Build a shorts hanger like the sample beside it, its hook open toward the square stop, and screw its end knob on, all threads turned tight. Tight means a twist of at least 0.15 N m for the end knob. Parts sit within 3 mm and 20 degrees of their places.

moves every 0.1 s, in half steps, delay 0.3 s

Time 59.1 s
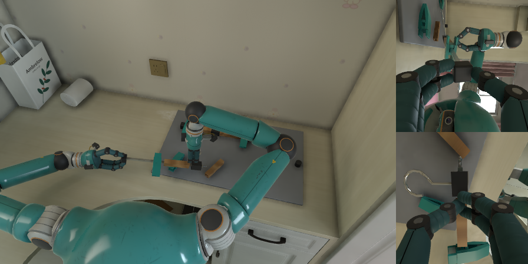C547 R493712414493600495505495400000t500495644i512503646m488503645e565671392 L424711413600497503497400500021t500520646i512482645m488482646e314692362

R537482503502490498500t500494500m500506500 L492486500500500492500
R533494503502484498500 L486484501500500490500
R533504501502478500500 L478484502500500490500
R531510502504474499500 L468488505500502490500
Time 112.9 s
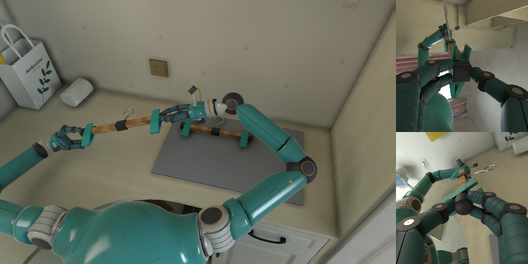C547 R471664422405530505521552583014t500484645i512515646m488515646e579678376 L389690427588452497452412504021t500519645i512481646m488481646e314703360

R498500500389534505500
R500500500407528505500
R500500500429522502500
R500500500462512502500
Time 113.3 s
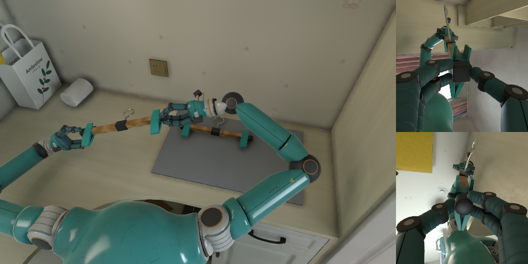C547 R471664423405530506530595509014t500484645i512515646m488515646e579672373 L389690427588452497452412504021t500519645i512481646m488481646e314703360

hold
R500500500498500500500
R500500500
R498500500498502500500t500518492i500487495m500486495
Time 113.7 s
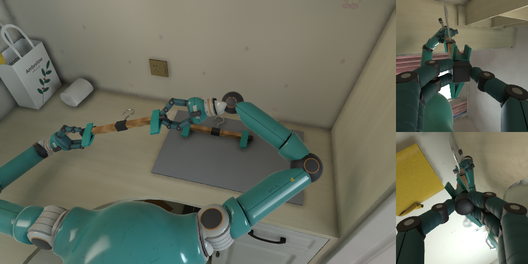C547 R471664423405530505525586456014t500484645i512515646m488515646e579670372 L389690427588452497452412504021t500519645i512481646m488481646e314703360

R498500500490504500500t500506498i500495499m500495499
R500500500482506502500t500499500i500501500m500501500
R500500500486504501500t500498500i500502500m500502500
R500502500498500500500t500497500i500503500m500503500
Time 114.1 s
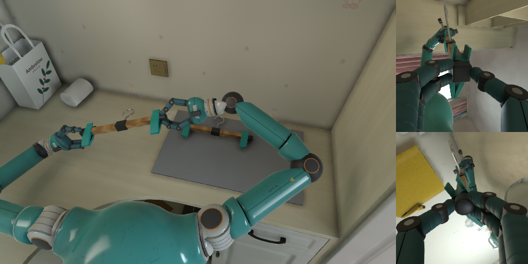C547 R471664423405530505524585454014t500484645i512515646m488516646e579670372 L389690427588452497452412504021t500519645i512481646m488481646e314703360

R498500500524492499500t500497500i500504500m500504500
R500500498551484498500t500492500i500508500m500508500
R500500498581476496500m500506500e500506502
R500500498601468495500
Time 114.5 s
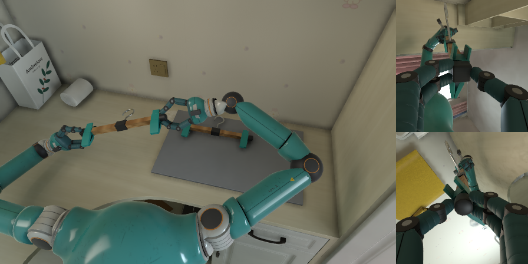C547 R471665423405530505523583449021t500481645i512518646m488519646e579670372 L389690427588452497452412504021t500519645i512481646m488481646e314703360

R500498498611464495500e501532514
R502500500614464497500e497552525
R502500500612466497500
R502502500613466495500
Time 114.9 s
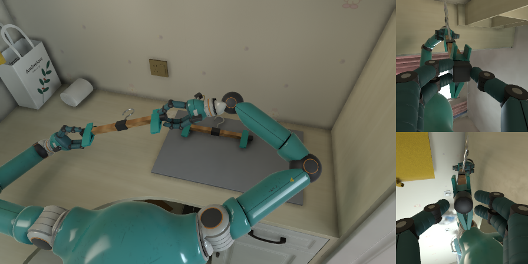C547 R471664422405530505531594512034t500474645i512525646m488525646e579672373 L389690427588452497452412504021t500519645i512481646m488481646e314703360

R500500498613466495500
R500502498611464495500
R500502500611464495500
R502502500613464495500e486536521
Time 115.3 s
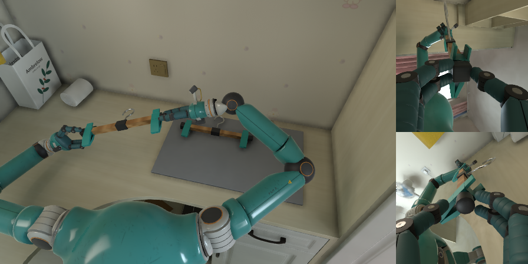C547 R471665422405530506521550584035t500473645i512525646m488525646e578681378 L389690427588452497452412504021t500519645i512481646m488481646e314702360

R502500500613466495500
R500500500613466495500
R500502502611466495500
R500502502611464495500e475540526
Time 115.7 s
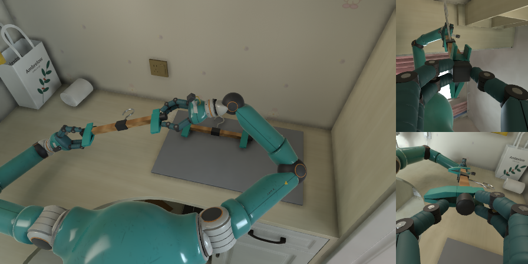C547 R471665422405530505496470595035t500473645i512525646m488525646e576690383 L389690427588452497452412504021t500519645i512481646m488481646e314702360

R500500500613464495500
R500500500613466495500
R500500502613466495500
R500500502611466495500e468528523
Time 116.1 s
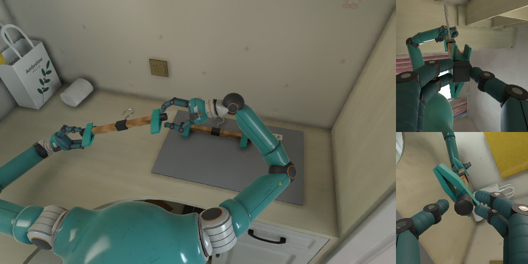C547 R471665422405530505475411539035t500473645i512525646m488525646e571699388 L389691427588452497452412504021t500519645i512481646m488481646e314703360

R500500500613464495500
R500500500613466493500
R498498500613466493500
R498498500611466495500e467516519
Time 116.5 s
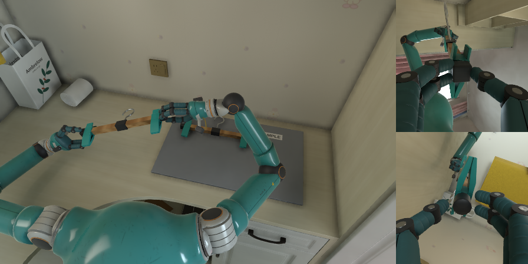C547 R471665423405529505471416454035t500473645i512525646m488525646e564707393 L389690427588452497452412504021t500519645i512481646m488481646e314702360

R500498500611464495500
R500498500613466495500
R500498500613466495500
R500498498609466494500
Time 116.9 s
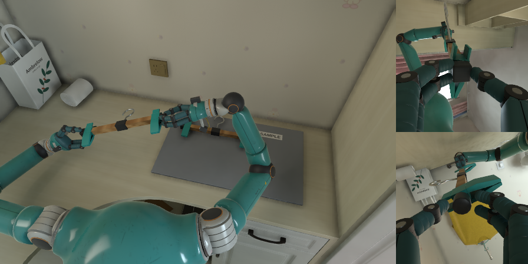C547 R471665423405530505488480403035t500473645i512525646m488525646e557712398 L389690427588452497452412504021t500519645i512481646m488481646e314702360

R500498498591472495500
R500500500569478498500
R500500500538488498500
Li500518494m500518494
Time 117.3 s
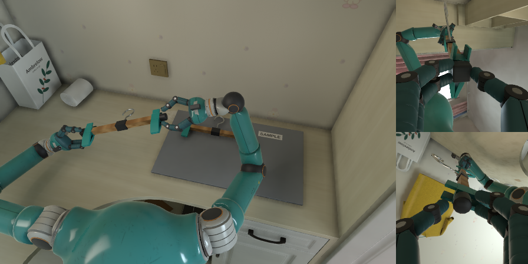C547 R471664423405530505513557419035t500473645i512525646m488525646e550716401 L389690427588452497452412504021t500519645i512481646m488481646e314703360

hold
hold
R500500500508498500500t500504500i500496500m500495500
R498502502516494499500
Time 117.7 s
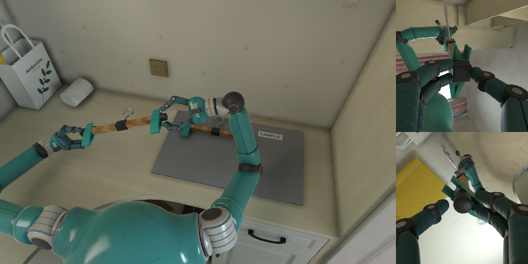C547 R471664423405530505520574436035t500473645i512525646m488525646e547716402 L389690427588452497452412504021t500519645i512481646m488481646e314703360

R498502502520492500500t500504500
R500500500522492499500t500504500i500496500m500495500
R502500500516496499500t500504500m500495500
R500500500502500500500t500504500i500496500m500495500
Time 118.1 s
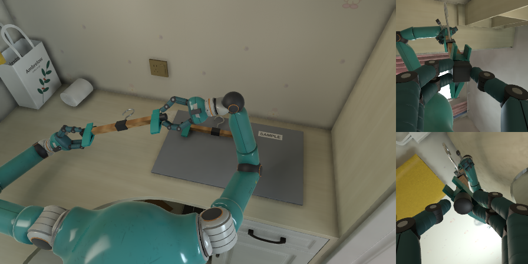C547 R471665423405530505522579442028t500477645i512522646m488521646e547717403 L389690427588452497452412504021t500519645i512481646m488481646e314703360

R498500500476508501500t500504500i500496500m500495500
R498502500447516503500t500501500m500498500
R498502500419524502500i500501500
R500500500399532505500t500509497i500494498m500493497
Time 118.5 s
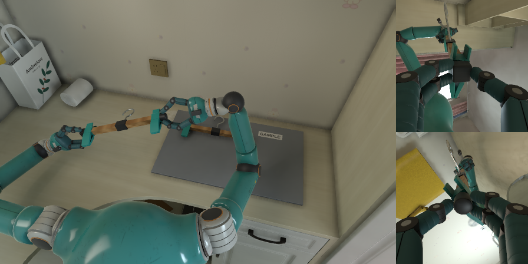C547 R471665423405530505523582448020t500481645i512519646m488517647e546717403 L389690427588452497452412504021t500519645i512481646m488481646e314703360

R500500500391534504500t500519492i500487495m500486494
R500502500387534505500t500524488i500482493m500481492e537484482
R500502500387534505500t500522489
R502500500387534505500t500520491m500483493
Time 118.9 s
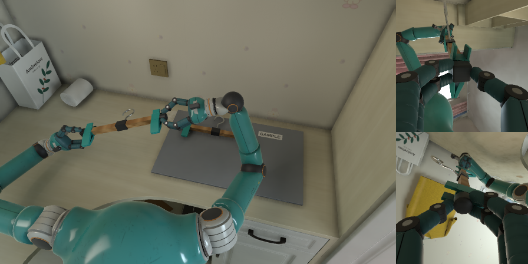C547 R471665423405530505506535407016t500483645i512517646m488515646e550715401 L389690427588452497452412504021t500519645i512481646m488481646e314702360

R502500498386536503500t500518492i500485494m500485494
R502502500386536503500t500520491i500484494m500484494
R502500498389534505500
R500500498387534505500t500521490i500483493m500483493
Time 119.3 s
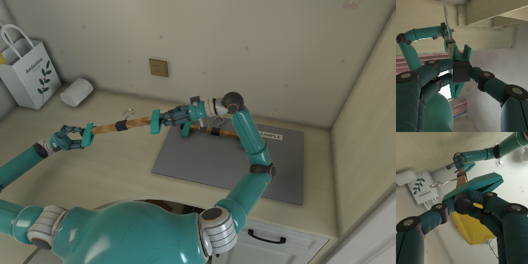C547 R471665423405530505482454413014t500484644i512516646m488514646e557712398 L389690427588452497452412504021t500519645i512481646m488481646e314702360

R500500498387536505500t500522489i500482493m500482492e534466477
R500500498391534504500t500517493i500486495m500486495
R502500498409528503500t500515494i500488496m500488496
R502500500431522502500
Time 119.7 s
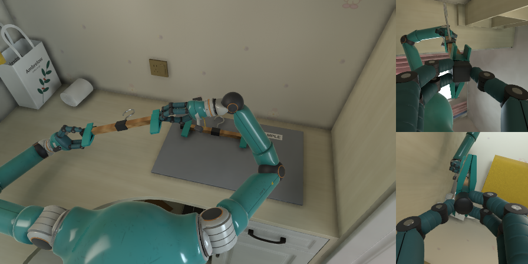C547 R471665423405530504470406481014t500484644i512516646m488514646e564707394 L389690427588452497452412504021t500519645i512481646m488481646e314702360

R500500500462512502500t500517492i500487495m500487494
R500500500486504501500t500519491i500485494m500485493
Rt500521489i500483493m500483492
Rt500522489i500482493m500482493
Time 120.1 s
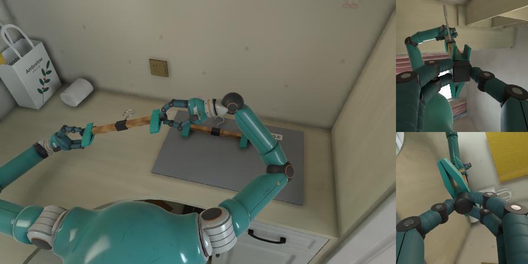C547 R471665423405530505475413543014t500484645i512516646m488514646e570701390 L389690427588452497452412505021t500519645i512481646m488481646e314702360

R500500498494502499500
R500500498462512502500e514478487
R500498498425522503500 L500498500502498498500
R502498500405528503500
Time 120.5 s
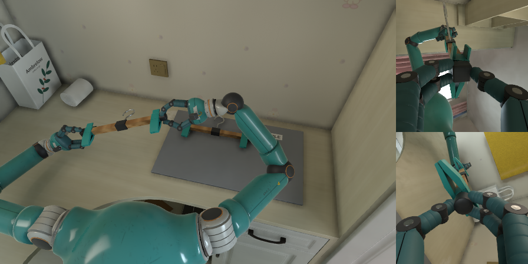C547 R471665423405530505476415546013t500484644i512516646m488514646e570700389 L389690427588452497452412505021t500519645i512481646m488481646e314702360

R500500500409528503500 L500498500502500498500
R500500500441518502500
hold
hold
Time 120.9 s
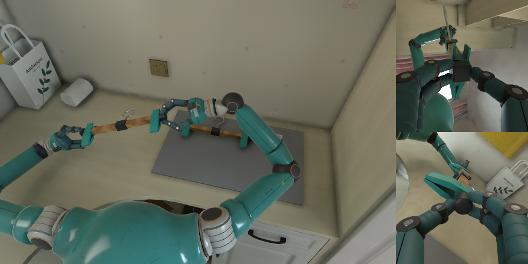C547 R471665423405529505489450586013t500484644i512516646m488514646e573695386 L389690427588452497452412504021t500519645i512481646m488481646e314702360

hold
R500500498469510500500
R500500498441518502500
R500498500429522502500
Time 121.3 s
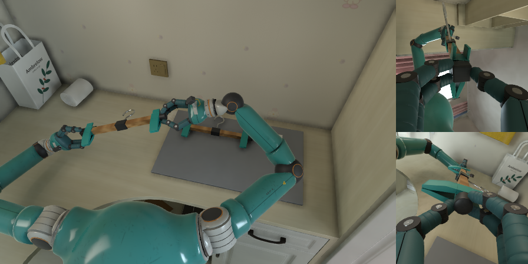C547 R471665423405529505494466594013t500484644i512516646m488514646e574693385 L389690427588452497452412504021t500519645i512481646m488481646e314702360

R500498500433520504500e509472486
R500498500458512503500
hold
hold
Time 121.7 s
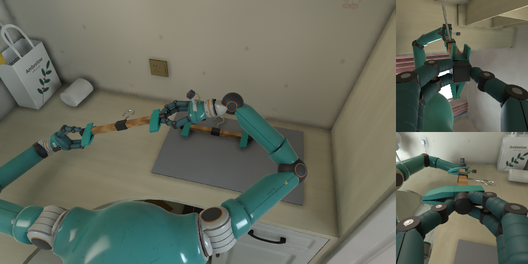C547 R471665423405530505507504600013t500484644i512516646m488514646e576689383 L389690427588452497452412504021t500519645i512481646m488482646e314702360

hold
R502500500t500512496i500491497m500491497
R506500499t500499500i500499500m500499500
R514496499t500499500i500501500m500501500
R522490499498500498500t500498500i500503500m500502500
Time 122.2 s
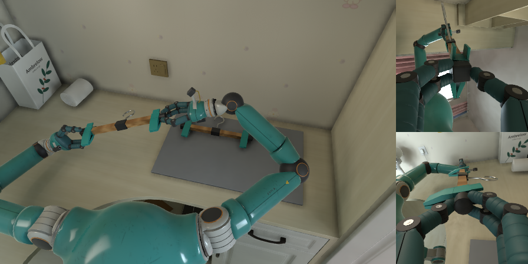C547 R471665423405529505510516598013t500484644i512516646m488514646e577687381 L389690427588452497452412504021t500519645i512481646m488482646e314702360

R529478500498500490500t500498499i500504499m500503499 L500500500
R531464500498498480500t500493499i500508500m500510499 L502502500502500498500
R525458501499496465500t500484500i500516500m500518499 L517502503502502502500
R518462498499496455500t500482501i500518501m500520500 L532502508503504504500
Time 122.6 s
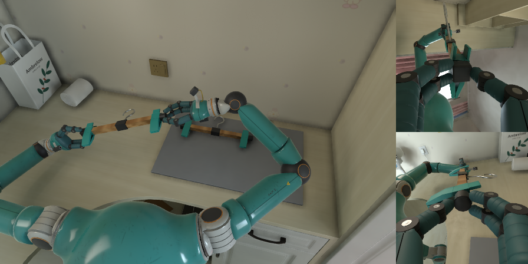C547 R474664422405530504510517598020t500481645i512518646m488517647e577687380 L389690427588452497452412504021t500519645i512481646m488481646e314702360

R513488495498496449500 L547502511506506507500
R509520494499498447500m500507500 L558504515506506509500
R499544496500500449500 L564506515506508511500
R491554498498500449500 L566506515506508511500
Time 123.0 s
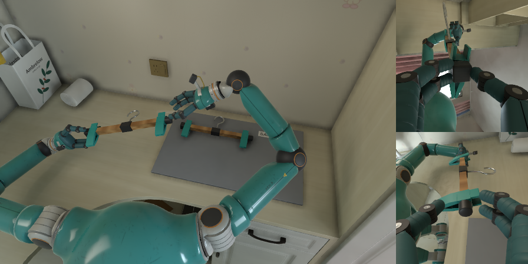C547 R479656422416554502512515598052t500465645i512534646m488534646e572676385 L394691428589455494455411503021t500519645i512481646m488481646e314704362

R486556501498502449500 L564506515506508511500
R482552504498502449500e445462532 L564506515506508511500
R481548506496502450500 L565506517506506511500
R481544508496502450500e433460530 L564506515506506511500
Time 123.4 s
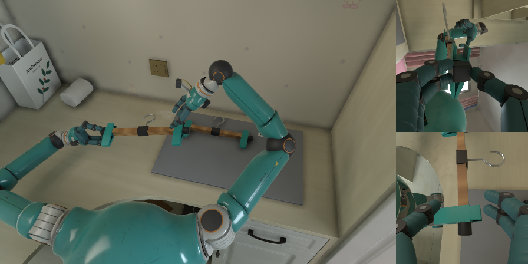C547 R479666421442582500517512598060t500461646i512538647m488538646e563667392 L408693431592464486464407501021t500519645i512481646m488481646e319709372

R480538510494504452500e431450520 L561506516504508511500
R480530510495504456500e431446512 L556504515504508509500
R486522509495502466500e444458507 L543502510504504507500
R491512506498502478500e464474503 L528502506503502504500
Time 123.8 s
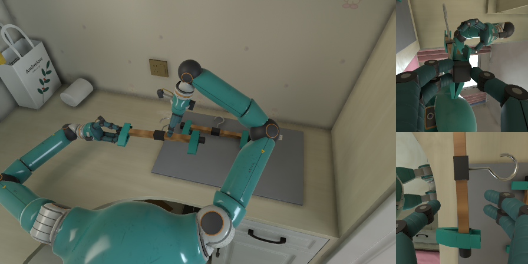C547 R476677423476597497522508597060t500461646i512538647m488538646e551659399 L423695434594474479473404498021t500519645i512481646m488481646e325712383

R496504503500502490500e482488502 L513500503
hold
R500500500
hold
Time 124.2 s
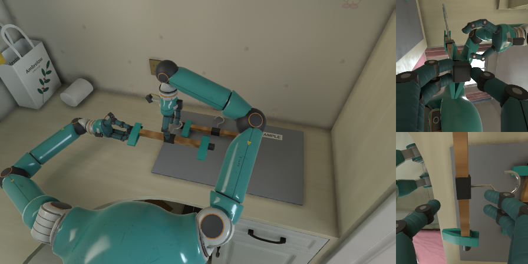C547 R474681425498600494526506596060t500461646i512538647m488538646e539651401 L431695436595481475479402496021t500519645i512481646m488481646e331712390

hold
hold
R498508502498500502500t500505500i500495500m500495500
R496516503497500505500
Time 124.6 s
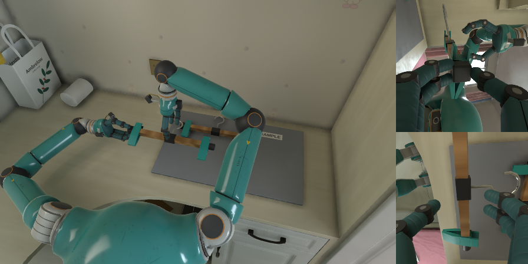C547 R474681425499600494526506596060t500461646i512538647m488538646e538650401 L431695436595481475479402496021t500519645i512481646m488481646e331712391

R495526503497498505500t500505500i500495500m500495500
R495534503t500505500i500495500m500495500
R494538501498500502500t500505500i500495500m500495500
R496536499t500505500i500495500m500495500
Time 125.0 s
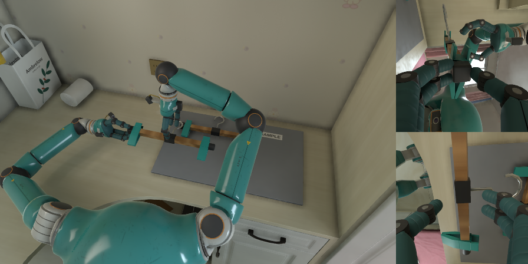C547 R473683425496600493526508596053t500465646i512535647m488535646e539651401 L431695436595481475479402496021t500519645i512481646m488481646e331712391

R498526498t500505500i500495500m500495500
R500516498t500505500i500495500m500495500
R500508498t500506500i500495500m500495500
Rt500506500i500495500m500495500
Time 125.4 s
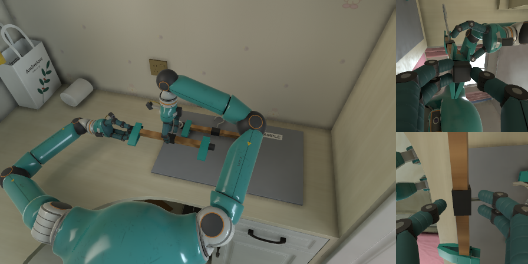C547 R472691425495600492525509596042t500470646i512529647m488529646e540655403 L431695436595481475479402496021t500519645i512481646m488481646e331712391

Rt500505500i500495500m500495500
Rt500505500i500495500m500495500
Rt500505500i500495500m500496500
Rt500506500i500495500m500495500
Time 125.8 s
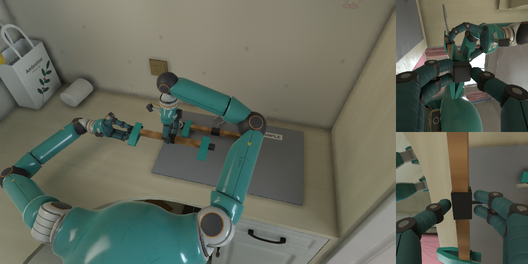C547 R472693425495600492525509596029t500477646i512523647m488523646e541657403 L431695436595481475479402496021t500519645i512481646m488481646e331712391

Rt500505498i500497499m500497499
Rt500514494i500489496m500490496
Rt500523489i500482493m500483493 L500500500498500500500t500479490i500514496m500514495
Rt500525488i500480492m500481493 Lt500493497i500505499m500505499
R500500500t500525488i500480492m500480493 L498500500t500501500i500499500m500499500
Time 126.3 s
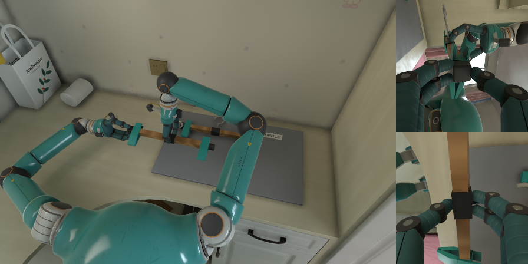C547 R472693425495600492525509596023t500481646i512520647m488520647e541657403 L431695436595481475479402496021t500519645i512481646m488481646e331712391

L496500501t500502500i500498500m500498500
L492500502t500502500i500497500m500497500
L482500504t500503500i500496500m500496500
R502498500 L471500506t500512500i500488500m500488500
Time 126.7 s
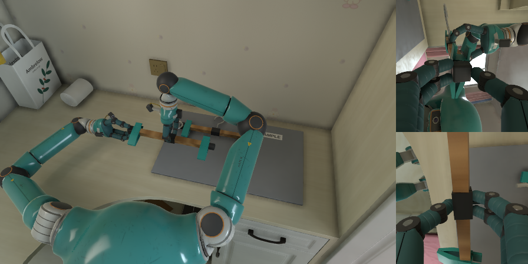C547 R472693425495600492525509596020t500482645i512519646m488519646e541657403 L431695436595482475480402497023t500521645i512480646m488481646e331711391

R506504499 L455494511
R512516500 L444484516e488478492
R526534499498500500500 L436472517i500498500m500497500e486470491
R540552498 L436462515e488470492
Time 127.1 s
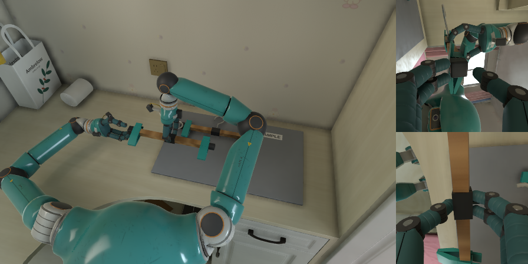C547 R472693425495600492525509596020t500482645i512519646m488519646e541657403 L427695437595481475480402497034t500526646i512474646m488475647e330711390

R548564496496500501500 L440458515e491474496
R552568495496500499500e551530481 L446458513e493478497
R552570495 L459470510e498486502
R555570497498500500500 L473480508e501490504
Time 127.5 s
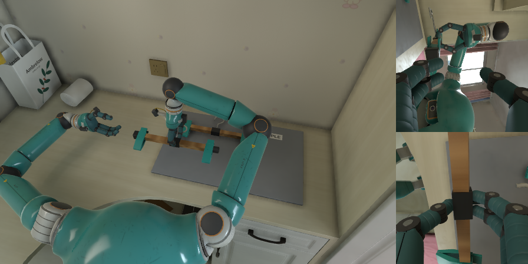C547 R478700425495599491525510596020t500482645i512519647m488519646e547661402 L414690441595481475480402497049t500534645i512467646m488467647e327706387

R555570497496500499500 L488492502e500494502
R552568495496500499500
R540562496
R530552498498500500500
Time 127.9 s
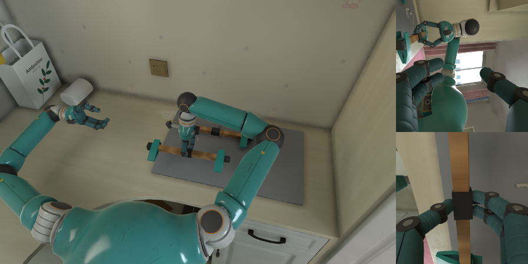C547 R489716424496599489525512596020t500482645i512519647m488519646e557668397 L405683443595481475480402497049t500534645i512467646m488467647e326702387

R518538498
R508528498
R500516500
R500510500
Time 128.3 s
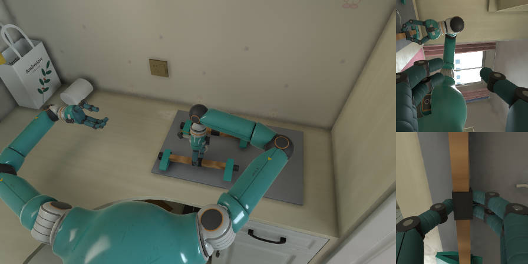C547 R498729423496599486525514596020t500482645i512519647m488519646e564674393 L404683443595481475479402497049t500534645i512467646m488467647e326701387

hold
hold
hold
hold
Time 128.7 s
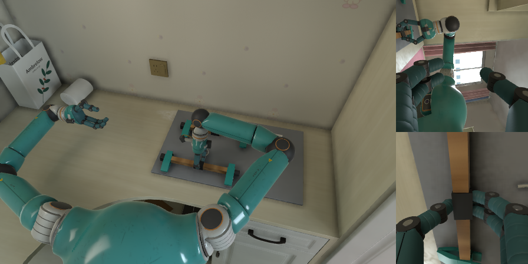C547 R499734423496599486525514596020t500482645i512519646m488519646e565676393 L404683443595481475479402497049t500534645i512467646m488467647e326702387

hold
L500502502
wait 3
R500502502t500513495i500490497m500490497
R500500502t500499500i500499500m500499500
R500498500t500499500i500501500m500501500
R500494500t500498500i500503500m500503500
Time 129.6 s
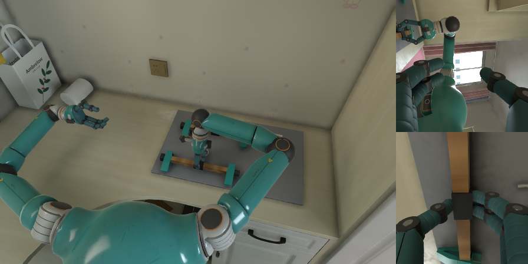C547 R499734423496599486525514596020t500482645i512519646m488519646e565676393 L404683443595481475479402497049t500534645i512467646m488467647e326702387

R500480500t500498500i500504500m500504500
R500462500t500492500i500508500m500508500
R500434500t500487500i500511500m500512500
R500410500m500509500
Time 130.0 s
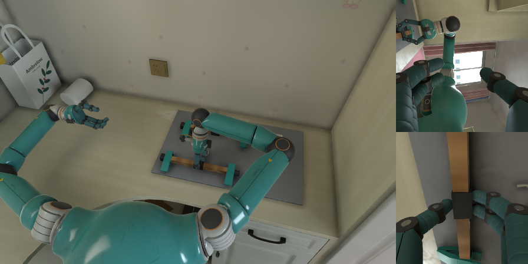C547 R499733423496599486525514596025t500479646i512522647m488522647e565676393 L405683443595481475479402497049t500534645i512467646m488467647e326702387

R500394500e487454497
R500398498e485454497
R500420498
R500448500
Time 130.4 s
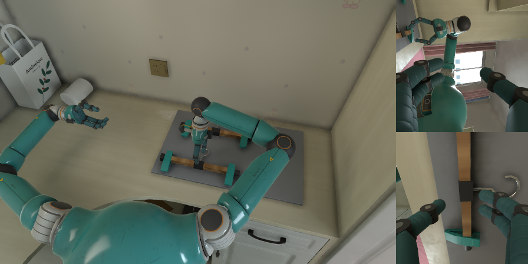C547 R499717423496599486525514596047t500467646i512532647m488532647e564671392 L404683443595481475479402497049t500534645i512467646m488467647e326702387

R500476500
hold
hold
hold
